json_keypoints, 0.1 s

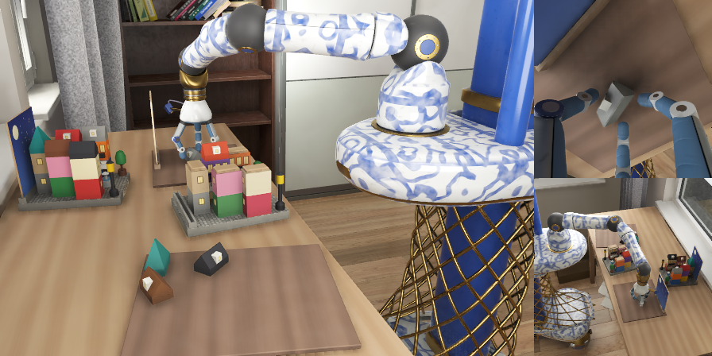R 459 -420 33, 1 0 -100, -95 -33 -1, 57, tips 0 -45 146, 28 16 146, -28 16 147. Base. Camera 617 835 447, -26 -89 -37, -96 28 -1
{"arm": {"points": [457.6, -420.6, 152.5, 494.8, -407.5, 32.9, 422.2, -432.6, 32.2], "thumb": [0.0, -45.4, 146.4], "index": [27.5, 16.1, 146.1], "middle": [-27.6, 16.2, 146.9]}, "base": [0.0, 0.0, 0.000]}

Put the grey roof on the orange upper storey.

{"arm": {"points": [457.7, -420.6, 145.8, 495.0, -407.7, 26.2, 422.5, -432.8, 25.5], "thumb": [0.0, -45.6, 146.8], "index": [27.5, 15.9, 146.1], "middle": [-28.1, 16.5, 146.6]}, "base": [0.2, 0.0, 0.000]}
